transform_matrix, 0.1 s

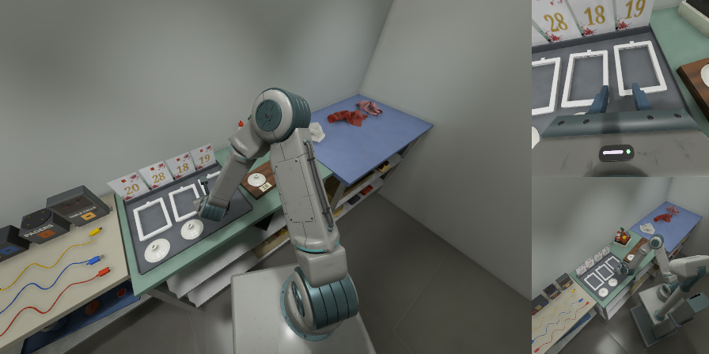R 490 300 89, 73 24 -64, 32 -95 0, 42. Base. Camera 1 137 714, 66 -12 -74, -17 -98 0
matrix: 0.609 0.321 0.725 0.490 0.210 -0.947 0.242 0.300 0.765 0.005 -0.644 0.089; gripper: 0.042
base: 0.000 0.000 0.000

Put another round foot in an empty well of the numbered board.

matrix: 0.609 0.321 0.725 0.490 0.210 -0.947 0.243 0.300 0.765 0.004 -0.644 0.089
base: 0.000 0.000 0.112
